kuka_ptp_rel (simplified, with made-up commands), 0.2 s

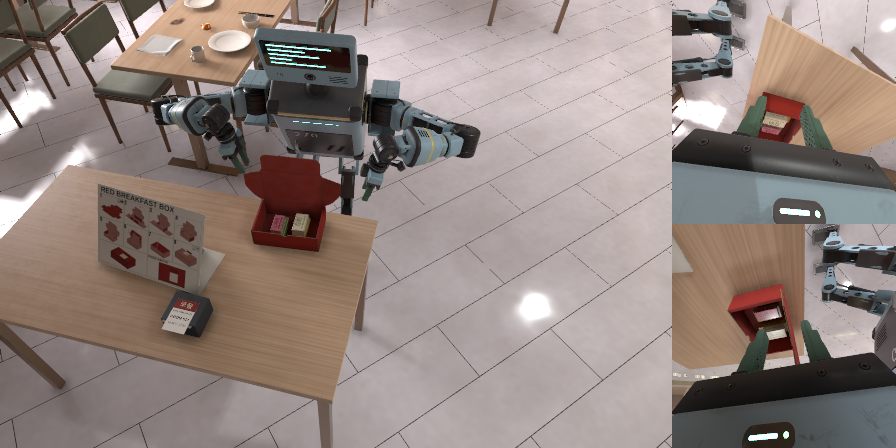R joints 126 67 -71 130 115 -91 -22, 367 -230 252, 1 31 -95, -100 1 0, 46. L joints 127 62 -80 127 107 -86 -19, 406 216 217, 4 -27 -96, 100 9 2, 48. Torso joints 373. Base. Camera 1593 287 1410, -65 -10 -76, -14 99 0

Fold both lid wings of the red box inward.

L: PTP_REL {A1 1.17, A2 -6.30, A3 1.78, A4 1.62, A5 1.19, A6 0.55, A7 5.76}
